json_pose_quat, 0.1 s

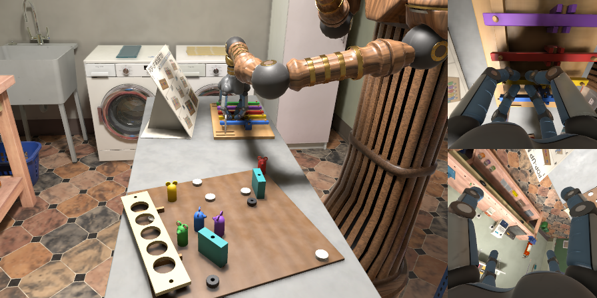R 773 -206 614, 57 3 -82, -1 100 3, 195, tips 0 -110 179, 109 0 179, 0 109 179, -109 0 179. L 503 -242 54, 0 0 -100, -81 -58 0, 22, tips 0 22 177, 21 1 177, 0 -20 177, -20 0 177. Base. Camera 897 1077 611, -23 -85 -46, -97 25 3
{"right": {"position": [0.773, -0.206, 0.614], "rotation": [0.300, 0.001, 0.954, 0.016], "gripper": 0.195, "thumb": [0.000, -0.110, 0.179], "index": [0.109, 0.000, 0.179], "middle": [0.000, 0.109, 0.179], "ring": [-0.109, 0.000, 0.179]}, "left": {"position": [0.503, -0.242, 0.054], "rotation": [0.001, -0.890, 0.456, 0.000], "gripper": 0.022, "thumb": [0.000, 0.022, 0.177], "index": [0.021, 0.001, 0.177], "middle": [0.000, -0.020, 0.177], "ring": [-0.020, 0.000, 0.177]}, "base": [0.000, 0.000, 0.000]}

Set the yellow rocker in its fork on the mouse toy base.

{"right": {"position": [0.774, -0.206, 0.614]}, "left": {"position": [0.504, -0.242, 0.054], "rotation": [0.002, -0.891, 0.455, -0.002], "gripper": 0.008, "thumb": [0.000, 0.020, 0.176], "index": [0.018, -0.001, 0.176], "middle": [0.002, -0.018, 0.176], "ring": [-0.018, 0.002, 0.176]}}
